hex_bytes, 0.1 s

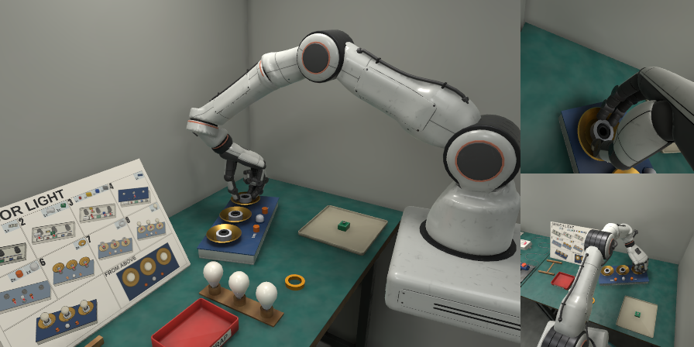R -56 530 1140, 0 100 -1, 87 1 49, 32, tips 22 38 176, 34 91 178, 9 92 178, -14 58 83, -30 58 75. Base. Camera 594, 0 37 93, 100 1 0

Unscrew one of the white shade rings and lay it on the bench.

8008008008088015D2DEE7F28047FF8008008008008008008008008007FD8057F4800800800
